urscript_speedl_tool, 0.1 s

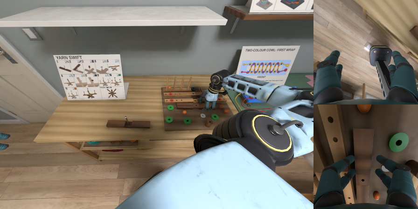R 319 544 437, 1 100 0, 2 0 -100, 47, tips 19 -32 131, 19 31 131, -19 31 131, -19 -32 131. L -498 301 70, 0 100 0, 80 0 60, 112, tips 19 66 131, 19 -66 131, -19 -66 131, -19 66 131. Base. Head -37 51. Camera 584, 0 77 63, 100 0 0

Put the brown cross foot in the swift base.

speedl(in_tool([0.000, -0.019, 0.009, 0.00, 0.00, 0.09]), a=5) # right
rq_move(148) # right
set_thumb([0.000, 0.000, 0.000]) # right
set_index([0.000, 0.000, 0.000]) # right
set_middle([0.000, 0.000, 0.000]) # right
set_ring([0.000, 0.000, 0.000]) # right
speedl(in_tool([0.000, 0.000, 0.000, 0.00, 0.00, 0.00]), a=5) # left
rq_move(0) # left
set_thumb([0.000, 0.000, 0.000]) # left
set_index([0.000, 0.000, 0.000]) # left
set_middle([0.000, 0.000, 0.000]) # left
set_ring([0.000, 0.000, 0.000]) # left
set_base([0.000, 0.000, 0.00])
set_head([0.00, 0.00])
